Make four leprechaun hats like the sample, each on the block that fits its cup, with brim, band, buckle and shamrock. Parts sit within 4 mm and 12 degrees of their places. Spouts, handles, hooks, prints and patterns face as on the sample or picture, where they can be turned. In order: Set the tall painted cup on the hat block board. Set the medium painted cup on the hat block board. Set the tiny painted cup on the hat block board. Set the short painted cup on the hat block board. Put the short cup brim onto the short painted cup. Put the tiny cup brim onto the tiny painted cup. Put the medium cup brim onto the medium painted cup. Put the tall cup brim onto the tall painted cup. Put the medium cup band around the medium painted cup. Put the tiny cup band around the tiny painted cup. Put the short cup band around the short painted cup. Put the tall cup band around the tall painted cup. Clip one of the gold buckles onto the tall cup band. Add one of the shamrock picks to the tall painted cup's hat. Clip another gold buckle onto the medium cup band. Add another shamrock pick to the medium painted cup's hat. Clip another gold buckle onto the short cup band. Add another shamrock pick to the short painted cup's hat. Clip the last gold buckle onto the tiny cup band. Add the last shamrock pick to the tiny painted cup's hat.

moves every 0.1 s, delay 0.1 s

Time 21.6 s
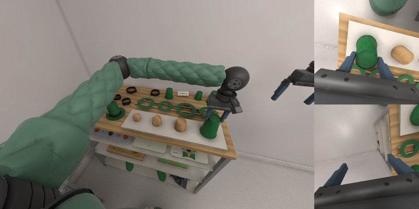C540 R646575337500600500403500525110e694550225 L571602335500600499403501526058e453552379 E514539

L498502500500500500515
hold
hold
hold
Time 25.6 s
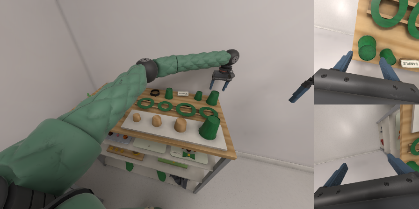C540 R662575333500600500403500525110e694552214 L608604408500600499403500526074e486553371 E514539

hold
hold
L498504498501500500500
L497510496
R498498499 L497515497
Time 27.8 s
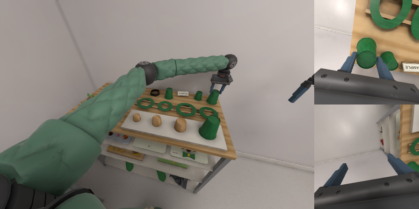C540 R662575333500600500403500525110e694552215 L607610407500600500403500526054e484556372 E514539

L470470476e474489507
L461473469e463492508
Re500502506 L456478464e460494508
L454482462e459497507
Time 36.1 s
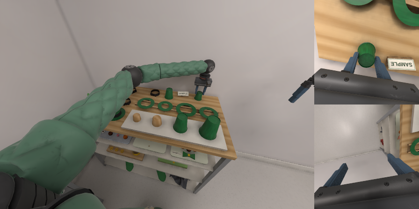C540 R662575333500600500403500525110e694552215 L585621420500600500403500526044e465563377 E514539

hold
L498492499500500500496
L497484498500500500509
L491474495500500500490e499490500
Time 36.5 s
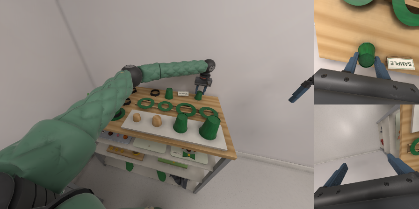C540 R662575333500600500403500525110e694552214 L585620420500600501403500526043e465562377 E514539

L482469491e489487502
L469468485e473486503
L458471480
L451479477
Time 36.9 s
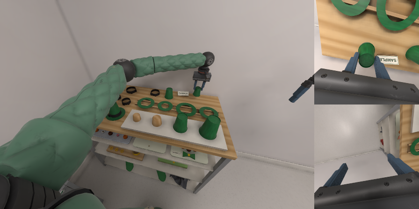C540 R662574333500600500403500525110e694551215 L576607416500600501403500526041e456555378 E514539

L459486480
L477495488499500500504
hold
hold
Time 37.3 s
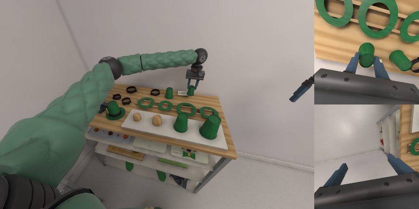C540 R663574333500600501403500525110e695552215 L564603410500600501403500526039e440553379 E514539

hold
hold
hold
R498498499
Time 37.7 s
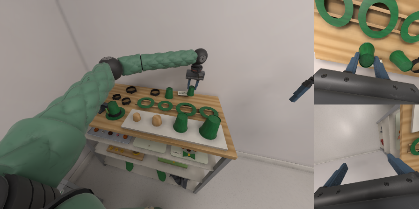C540 R662574333500600500403500525110e694552215 L563603410500600500403500526040e440553379 E514539

hold
hold
hold
L497494498
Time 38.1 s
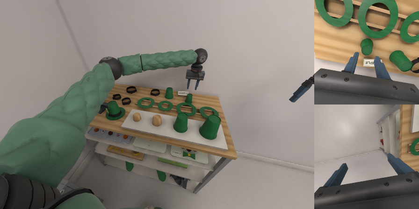C540 R662574333500600500403500525110e694552215 L564603410500600500403500526043e440553379 E514539

L493489496
L483487491
L472488486
L461491481
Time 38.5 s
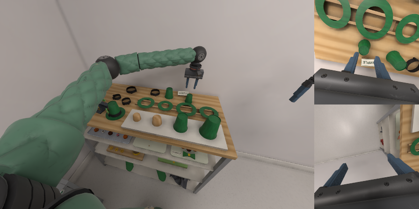C540 R662574333500600500403500525110e694552215 L559599407500600501403500526043e436552379 E514539

L453493477e460501496
L449495475e453499493
L449496475
L448498475
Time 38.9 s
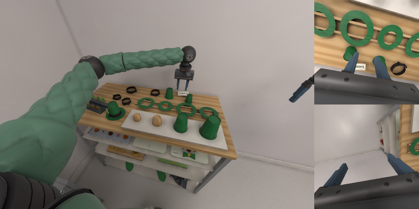C540 R662574333500600501403500525110e695551215 L540597398500600501403500526043e418550377 E514539

L449497475
L448499475
L447499474
L449499475e456502482
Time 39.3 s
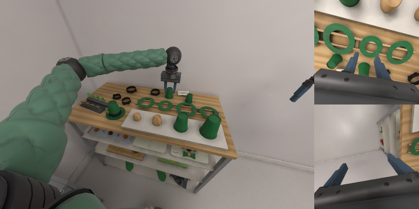C540 R663574333500600500403500525110e695552215 L519596388500600501403500526043e396551371 E514539

L448500474e455500479
L448500475
L449501475
L450501476
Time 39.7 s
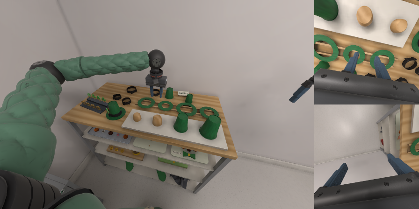C540 R663574333500600500403500525110e695552215 L498597378500600501403500526043e376552362 E514539

L449503475
L451504476
L455504478
L468505485e474501477
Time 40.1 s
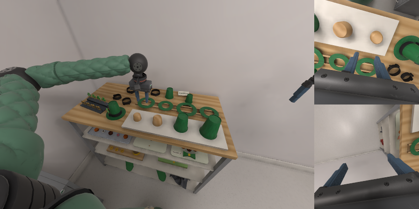C540 R663574333500600501403500525110e695552215 L478599369500600501403500526043e356554348 E514539

L480505491
L491503496
L497501498
hold
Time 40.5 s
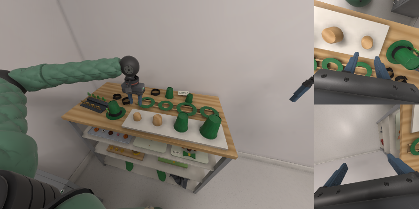C540 R664574334500600500403500525110e695552215 L471600366500600501403500526043e348554341 E514539

hold
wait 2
R499498499 L500499499
hold
hold
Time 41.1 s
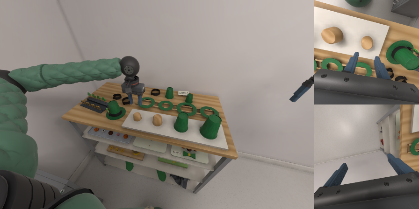C540 R663574333500600500403500525110e695552215 L471600365500600500403500526043e348554341 E514539

hold
L505499502500500499500
L514500507
L529501514
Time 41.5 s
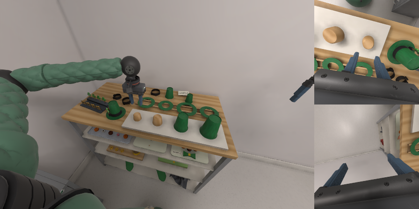C540 R664574333500600500403500525110e695552215 L473600366501600500403500526043e348554341 E514539

L541502520500500500519
L548503523
L550503524
L550502525e553501534
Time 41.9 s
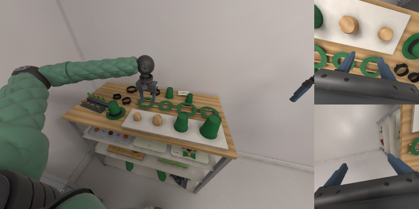C540 R664574334500600500403500525110e695552215 L488602373500600500403500526061e363555354 E514539

L550501525e553500531
L551502525e556501529
L551503524e556504526
L552503526e555502523
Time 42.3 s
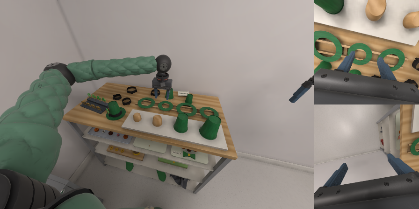C540 R663575333500600500403500525110e695552215 L512605385500600500403500526062e384556366 E514539

L551503526
L550503525
L551502525
L549504525
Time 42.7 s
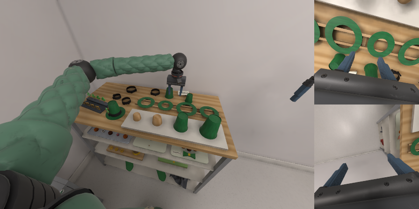C540 R663573333500600500403500525110e695552215 L531605394500600500403500526062e406555374 E514539

L549504525e558504511
L549506525e558504509
L545507523e555504506
L533508516
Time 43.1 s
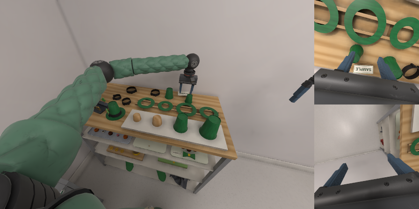C540 R663574333500600500403500525110e694552215 L555609406500600500403500526062e428557378 E514539

L518505510
L506504505500500499500
L500500501
hold
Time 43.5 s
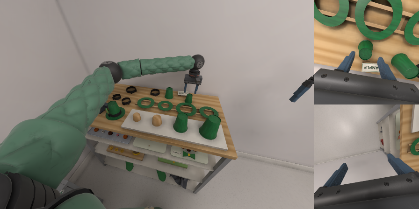C540 R662574333500600500403500525110e694552215 L562611410500600499403501526062e438558379 E514539

L499498499
L500500499
L501505500
L502510500501500501500
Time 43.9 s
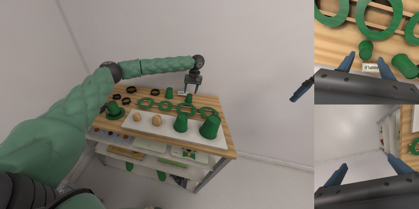C540 R663574333500600500403500525110e694552215 L562612410501600500403501526062e438558379 E514539

L501516500
L500518499
L499514499
L499508499
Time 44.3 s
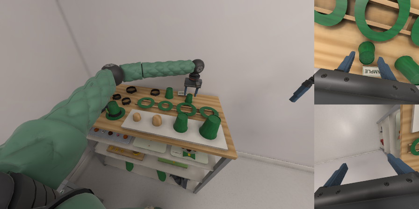C540 R662574333500600500403500525110e694552215 L563618410500600500403499526062e440561379 E514539

hold
L499500499
L499498499500500500497
hold
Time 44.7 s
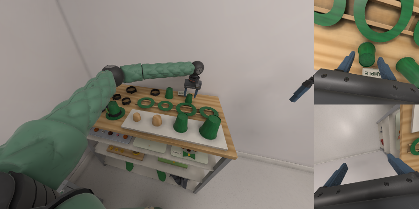C540 R662574333500600500403500525110e694552215 L563620410500600500403500526062e440563379 E514539

hold
L499499500500500499497
hold
L498498499500500500497
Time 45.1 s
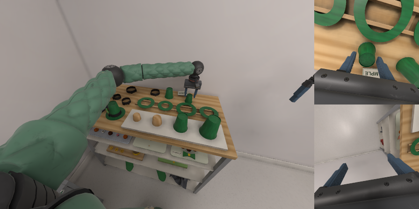C540 R662574333500600500403500525110e694552215 L563620410500600500403500526056e440563379 E514539

hold
L499498499500500500497
hold
L499499499500500500497
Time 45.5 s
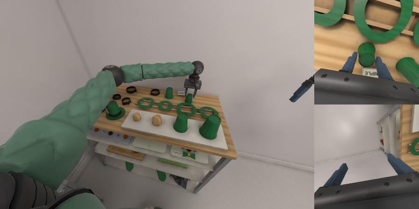C540 R662574333500600500403500525110e694552215 L563620410500600500403500526050e440563379 E514539

hold
L499498499500500500497
hold
L499498499500500500497
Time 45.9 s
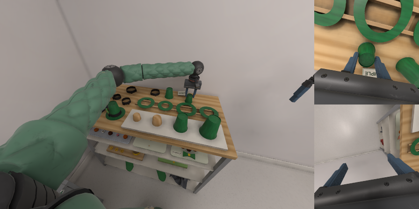C540 R662574333500600500403500525110e694552215 L563620410500600500403500526044e440563379 E514539

hold
hold
L498492499e506498500
L496485498e503494500
L490476495e496489500
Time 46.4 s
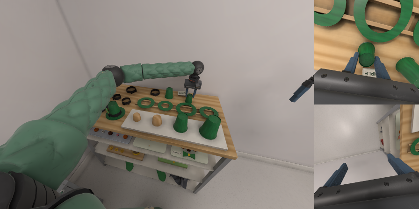C540 R662574333500600500403500525110e694552215 L563620410499600500403500526042e440563379 E514539

L481472491
L469470485
L459473480
L453479477
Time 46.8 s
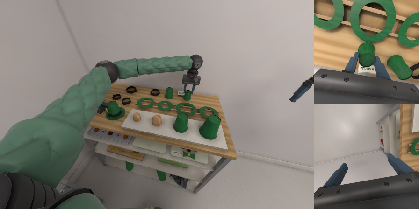C540 R662574333500600500403500525110e694552215 L556609407500600500403500526042e432557379 E514539

L449483475e455496493
L447488473e452496490
Re500501506 L447490473e451497488
L447493474
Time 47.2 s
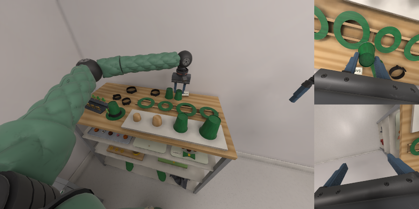C540 R663574333500600501403500525110e695552215 L536602397500600501403500526042e411553375 E514539

L446492474
L445498472
L445496472
L446496473e453500477
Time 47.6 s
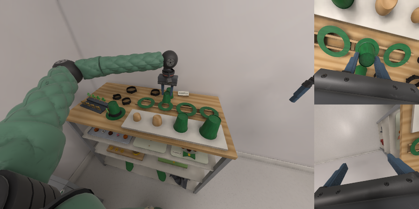C540 R663574333500600500403500525110e695552215 L515600386500600501403500526042e389554368 E514539

L446497474e452498474
L445497473
L446498473
L447499474
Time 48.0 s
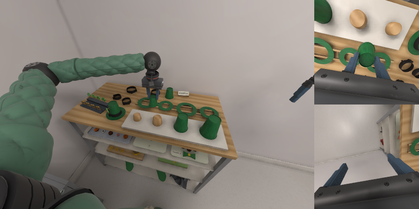C540 R663574333500600501403500525110e695552215 L493599376500600501403500526042e368553357 E514539

L452501477
L463504483
L478505489
L491503495
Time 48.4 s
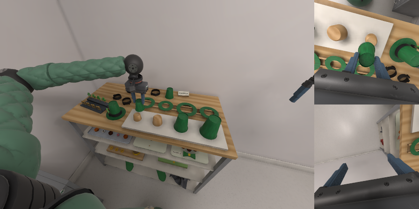C540 R663574333500600501403500525110e695552215 L475599367500600500403500526042e350555343 E514539

hold
L499499500
hold
hold
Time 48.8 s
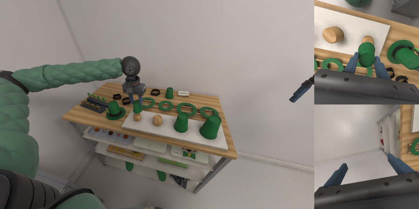C540 R664574334500600500403500525110e695552215 L472601366500600500403500526042e348556341 E514539

hold
L497504493
L495511488
L495520487
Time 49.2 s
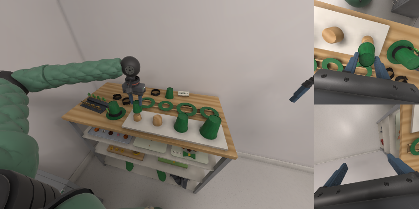C540 R664574333500600500403500525110e695552215 L471601365500600500403500526042e348556341 E514539

L496527491e497508498
L497527495
L498521499
L499513500
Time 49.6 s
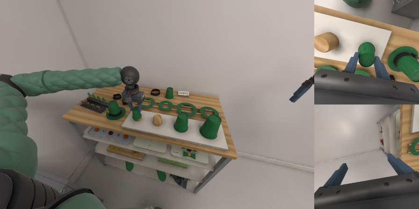C540 R664574334500600500403500525110e695552215 L470611361499600500403499526042e346558339 E514539

L499508499
L499505499
L499503499500500500516
hold
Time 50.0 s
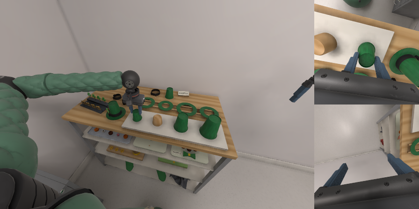C540 R664574334500600500403500525110e695552215 L470615362500600500403500526043e346560339 E514539

hold
hold
hold
hold
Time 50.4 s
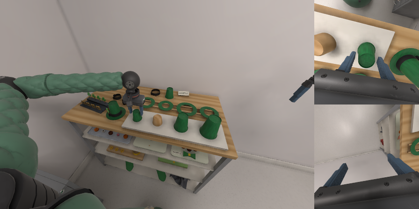C540 R664574334500600500403500525110e695552215 L470616361499600500403500526059e346560339 E514539

L499493500
L500487501
L505480507
L512477515500500500508
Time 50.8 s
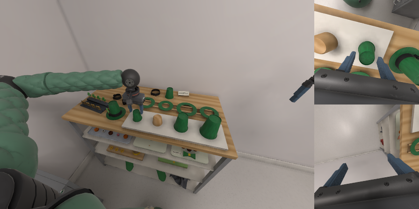C540 R664574333500600500403500525110e695552215 L471612362499600500403500526059e346560339 E514539

L522480526
L530485535
L534491539e538497532
L535495541e540496531
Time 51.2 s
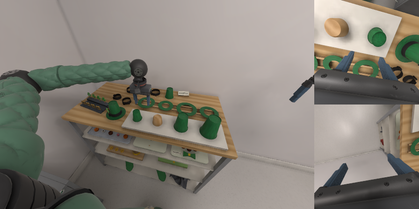C540 R664574334500600500403500525110e695552215 L479606372499600500403499526067e356557348 E514539

L534497541
L535497541501500499500
L535498541
L535498541e543500524
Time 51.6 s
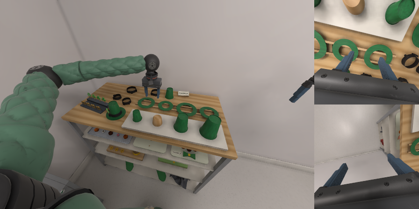C540 R663574333500600500403500525110e695552215 L496605391500600499403500526067e371557359 E514539

L535499542e547500524
L535498541e547501522
L535499541e547500520
L534501541
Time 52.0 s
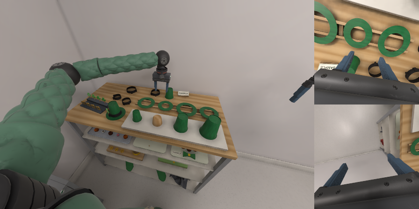C540 R663575333500600500403500525110e695552215 L511604408500600499403500526067e388556368 E514539

L532502539
L529503535
L521505525
L513506516
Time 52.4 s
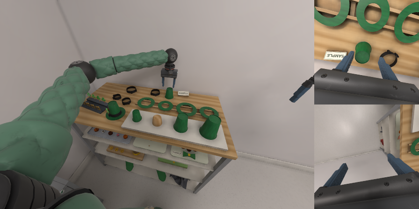C540 R663574333500600500403500525110e695552214 L524606424500600499403500526067e406556374 E514539

L504503507
hold
hold
hold
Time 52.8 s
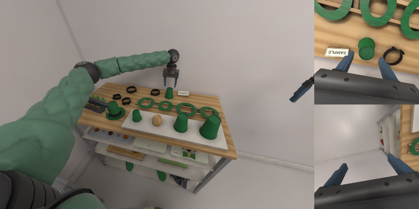C540 R663574333500600500403500525110e695552214 L527607427500600500403500526067e410557375 E514539

L499505499
L499512498
L499518498e505508501
L498518499
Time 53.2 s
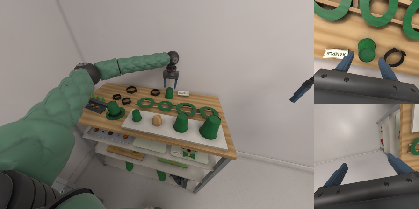C540 R663574333500600500403500525110e695552214 L527610427500600500403500526067e410559375 E514539

L499513499
L499508499
L499503499
hold
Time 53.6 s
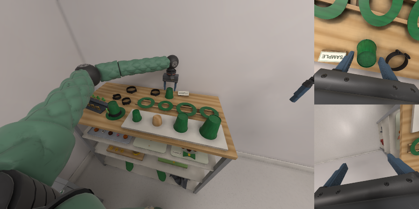C540 R663574333500600500403500525110e695551214 L527616427500600500403500526067e410560375 E514539

hold
L499499499501500500497
L499499499501500500496
hold
hold
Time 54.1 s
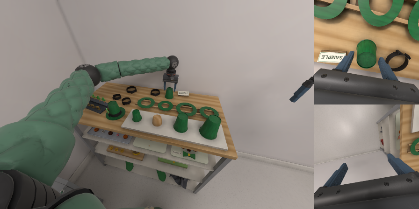C540 R663574333500600500403500525110e695551214 L527616426500600501403500526067e410561375 E514539

L499498499500500500497
hold
L499498499500500499497
hold
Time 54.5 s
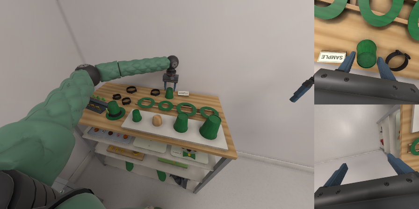C540 R663574333500600500403500525110e695551214 L527616426500600501403500526060e410561375 E514539

L499499499500500500497
L499499499
L499499500500500500497
hold
